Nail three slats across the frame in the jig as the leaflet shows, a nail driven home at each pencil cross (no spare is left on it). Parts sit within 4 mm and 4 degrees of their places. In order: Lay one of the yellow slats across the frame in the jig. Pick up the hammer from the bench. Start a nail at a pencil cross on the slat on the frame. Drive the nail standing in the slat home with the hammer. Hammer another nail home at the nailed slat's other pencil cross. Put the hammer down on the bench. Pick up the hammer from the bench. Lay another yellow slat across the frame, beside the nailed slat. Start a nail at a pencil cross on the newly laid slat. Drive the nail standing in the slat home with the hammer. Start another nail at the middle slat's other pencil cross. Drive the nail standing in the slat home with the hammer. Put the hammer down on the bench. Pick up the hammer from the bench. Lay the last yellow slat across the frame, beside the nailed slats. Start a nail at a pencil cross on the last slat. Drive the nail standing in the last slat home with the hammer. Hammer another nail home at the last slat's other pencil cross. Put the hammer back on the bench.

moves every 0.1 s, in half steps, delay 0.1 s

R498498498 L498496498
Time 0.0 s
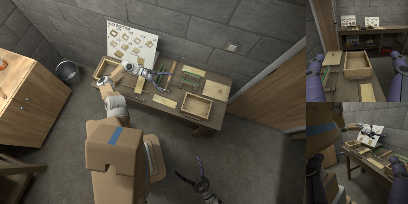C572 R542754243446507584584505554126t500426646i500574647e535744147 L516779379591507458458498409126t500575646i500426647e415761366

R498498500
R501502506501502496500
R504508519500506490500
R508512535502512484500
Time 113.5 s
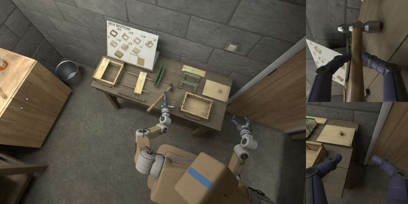C572 R645794320517557580598500479059t500462646i500538647e615798220 L518829378505515599513598484015t500516645i500484646e476789285

L502430498515526507500
L507412495509530504500
L514400491504530501500
L530402476504530499500
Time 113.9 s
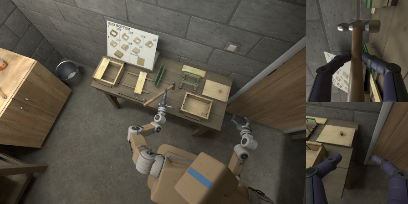C572 R644794320517557580598500479059t500462646i500538647e615798220 L519815378524506597503600493015t500516645i500484646e462782289

L548410460504530499500
L563426449504528499500e476468515
L569436442506526499500e491480512
L571442442506524499500e500488510
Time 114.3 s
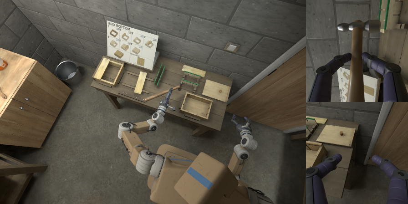C572 R644794320517557580598500479059t500462646i500538647e615798220 L529798371544505590501600494015t500516645i500484646e451772293

L571442442505524497500e504492511
L571442440505524497500e508492512
L572444438506524499500
L574442439506524499500
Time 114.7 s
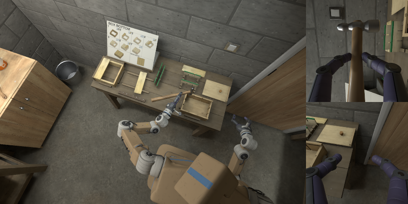C572 R644794320517557580598500479059t500462646i500538647e615798220 L544786358559502581500600497015t500516645i500484646e451770295

L568446444504522499500
L541464464502514498500
L514486485
hold
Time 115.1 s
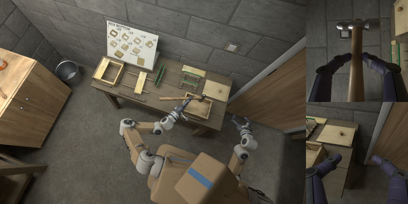C572 R645794320517557580598500479059t500462646i500538647e615798220 L558777348570501571500600499015t500516645i500484646e454769297

hold
hold
L500496498500502498500e496512489
Le496528472
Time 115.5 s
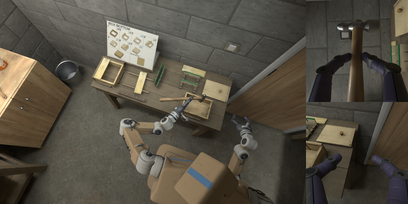C572 R644794320517557580598500479059t500462646i500538647e615798220 L558777347570500571500600500015t500516645i500484646e454769297

L501496496e499538461
Le504542458
Le506542456
Le510542455
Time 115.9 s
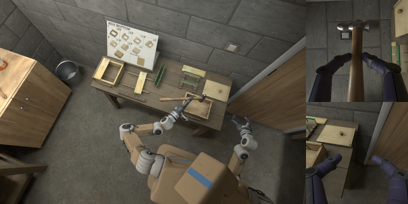C572 R644794320517557580598500479059t500462646i500538647e615798220 L558777347571500570500600499015t500516645i500484646e453776289

L500494498e515544452
Le521542452
Le526540450
Le532540448
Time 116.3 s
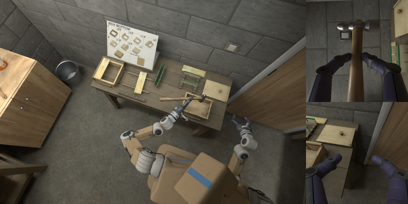C572 R645794320517557580598500479059t500462646i500538647e615798220 L558777347571501570500600499015t500516645i500484646e455786279

Le527530461
L498494498
hold
hold
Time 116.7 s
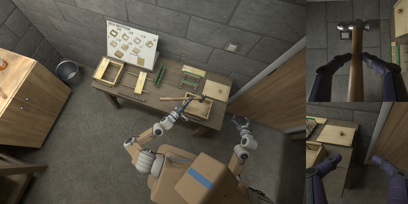C572 R645794320517557580598500479059t500462646i500538647e615798220 L558777347571500570500600499015t500516645i500484646e460791271

hold
hold
B500502500
B500506500
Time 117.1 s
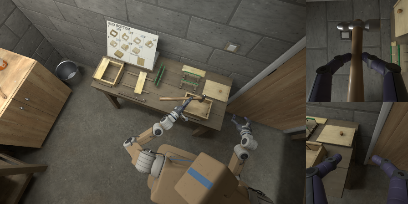C572 R645794320517557580598500479059t500462646i500538647e615798220 L558777347571500570500600499015t500516645i500484646e460791271

B501512500
B502517500
B502522500
B502526500
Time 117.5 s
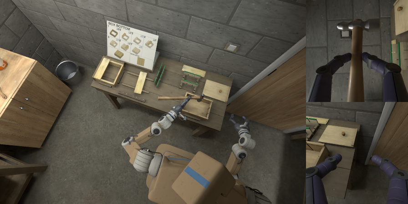C572 R639794322517557580598500479059t500462646i500538647e608798223 L553777350571500570500600500015t500516645i500484646e453791274

L498496498 B502531500
B502535500
B502540500
B503544501
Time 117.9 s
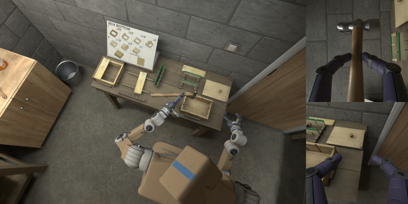C572 R626794328517557580598500479059t500462646i500538647e595798229 L540777356571500570500600500015t500516645i500484646e439791280

B504548501
B504553500
B504555500
B504559500
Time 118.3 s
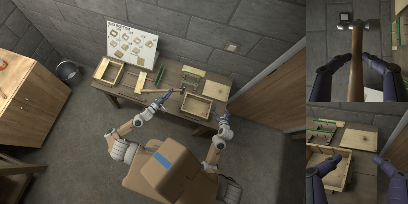C572 R609794336517557580598500480059t500462646i500538647e580798236 L522777363571500570500600499015t500516645i500484646e424791287

B504561500
B505566501
B505567501
B505569500
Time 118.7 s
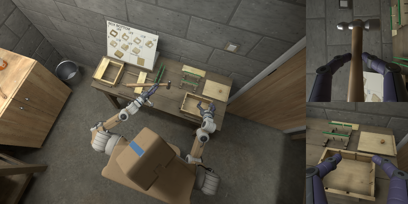C572 R585794347516557580598500480059t500462646i500538647e555798247 L498777374571500571500600500015t500516645i500484646e400791297

B505570500
B505572501
B505573501
B505573500
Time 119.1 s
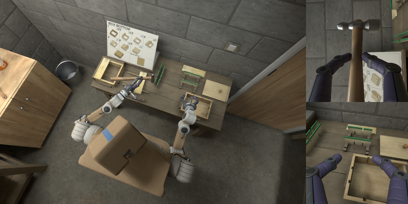C572 R556794360516557580598500480059t500462646i500538647e527798259 L469777387571500571500600500015t500516645i500484646e371791310

B505575500
B505575500
B505575501
B505574501
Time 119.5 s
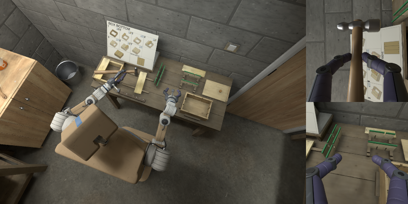C572 R526794373516557580598500480059t500462646i500538647e497798272 L439777400571500571500600499015t500516645i500484646e342791323

B506574500
B506572500
B505571500
B504568500
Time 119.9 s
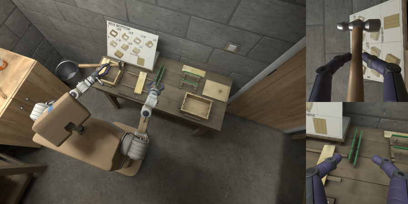C572 R493794388516557580598500480059t500462646i500538647e461798289 L406777415571500571500600499015t500516645i500484646e305791339

B504565501
B505563500
B504561500
B503557501
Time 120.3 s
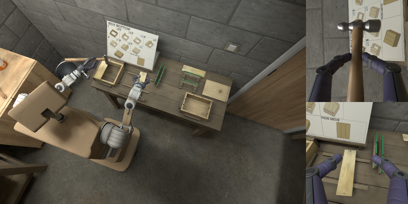C572 R470794398516557580598500480059t500462646i500538647e442798297 L383777425571500571500600499015t500516645i500484646e285791347

B504554501
B504549500
B504546500
B503541500
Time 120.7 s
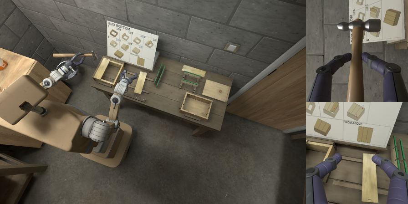C572 R448794407516557580598500480059t500462646i500538647e419798307 L361777434571500571500600499015t500516645i500484646e264791357

B503537500
B502534500
B502529500
B502523500
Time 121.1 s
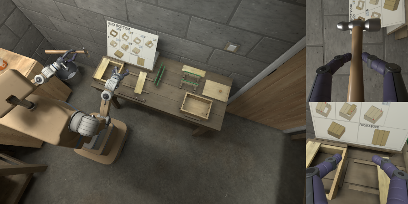C572 R433794414516557580598500480059t500462646i500538647e404798313 L346777441571500571500600499015t500516645i500484646e249791363

B501518500
B501513500
B501509500
hold
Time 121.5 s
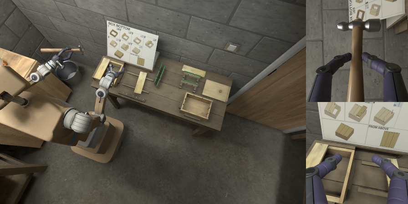C572 R425794417516557580598500480059t500462646i500538647e395798317 L338777444571500571500600500015t500516645i500484646e240791367

hold
hold
hold
hold
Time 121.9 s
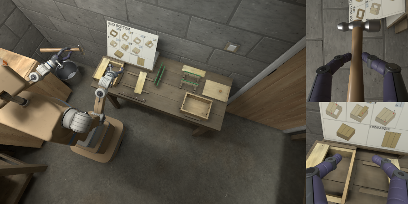C572 R424794418516557580598500480059t500462646i500538647e395798317 L337777444571500571500600500015t500516645i500484646e240791367

hold
R500506498e499508504 L500504498e507512497
R501522496e499524504 L501520496e512534491
R501538496e498538502 L501536496e515550487
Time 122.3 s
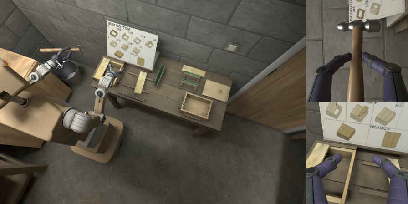C572 R424795418516557580598500480059t500462646i500538647e396798317 L337778445571500571500600500015t500516645i500484646e240792367

R500548498e494544501 L501546496e516554485
R500550498e490542500 L500546498e513552487
R501546496e494542501 L500544498e513550489
R501534496e505540503 L500532498e512548494
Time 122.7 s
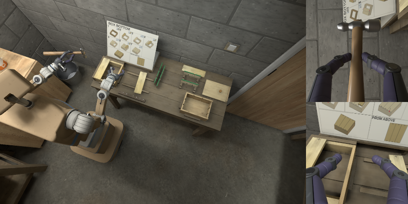C572 R424806418516557580598500480059t500462646i500538647e394807317 L337788444571500571500600499015t500516645i500484646e243803363

R500520498e517538508 L501518496e511544498
L500502498e511524498
hold
hold
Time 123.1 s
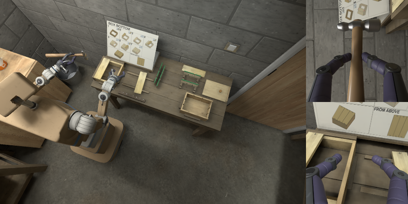C572 R424811418516557580598500480059t500462646i500538647e396815317 L337794444571500571500600499015t500516645i500484646e245812362

hold
hold
Rt500499501i500501500
Rt500492503i500508502
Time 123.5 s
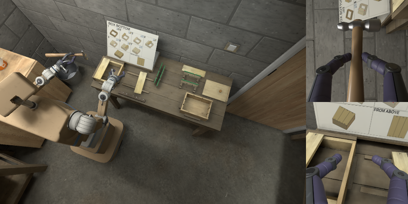C572 R424811418516557580598500480059t500462646i500538647e396814317 L337793444570500571500600499015t500516645i500484646e245812362

Rt500480503i500521502
Rt500470500i500531500
Rt500474498i500529498
hold
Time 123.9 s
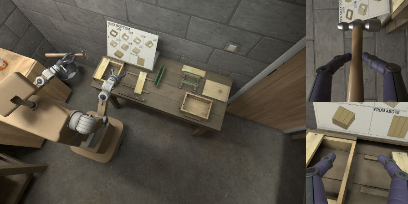C572 R424811418516557580598500480096t500443649i500556649e396814317 L337793444571500571500600499015t500516645i500484646e245812362

Rt500491498
hold
Rt500498499
hold
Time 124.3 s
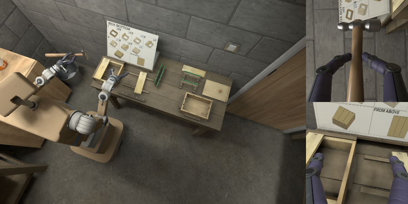C572 R424811418516557580598500480126t500425646i500574647e396814317 L337793445571500571500600499015t500516645i500484646e245812362

Re522502495
Re541504491
Re543502493
Re537498498
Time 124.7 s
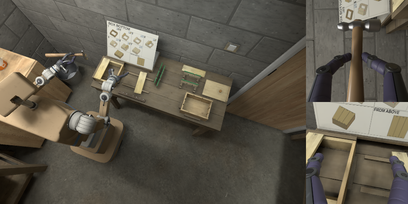C572 R424811418516557580598500480126t500425646i500574647e401815316 L337793445571500571500600499015t500516645i500484646e245812362

Re539494501
Re542492504
Re548490507
Re551486510
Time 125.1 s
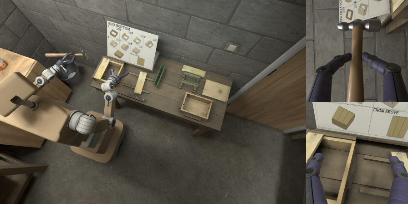C572 R425811418517557580598500480126t500425646i500574647e412814315 L337793444571500571500600500015t500516645i500484646e245812362

Re557480511
R501498496t500503501i500496500e566474509
R521500472506496501500t500513500i500488500e566480472
R547504439512490503500e556494418
